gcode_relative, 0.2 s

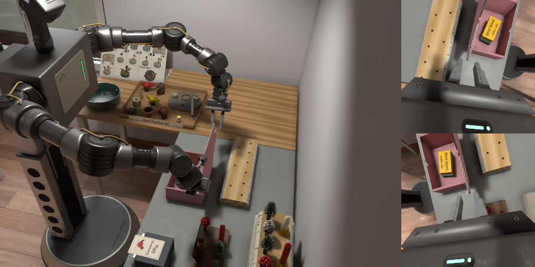R 664 -180 194, 3 50 -87, 100 -4 1, 26. L 668 196 194, 3 -50 -87, -100 -3 -2, 26. Base. Camera 845 -1036 1229, -15 74 -66, 98 22 2

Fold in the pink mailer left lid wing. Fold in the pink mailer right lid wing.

T1 G91 G1 X1.3 Y7.9 Z-14.7
T2 G91 G1 X1.2 Y-8.6 Z-14.8
